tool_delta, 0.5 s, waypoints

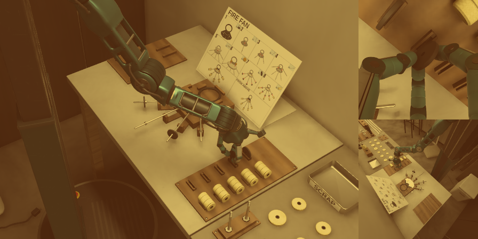R 197 1272 1087, 0 100 0, -64 0 -76, 15, tips 0 -11 152, 24 14 152, -7 4 152. Base. Camera 1324, 1 71 70, 100 -1 0

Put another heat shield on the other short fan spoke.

R428521483493483434485t500511494i500500500m507496496 B500500500
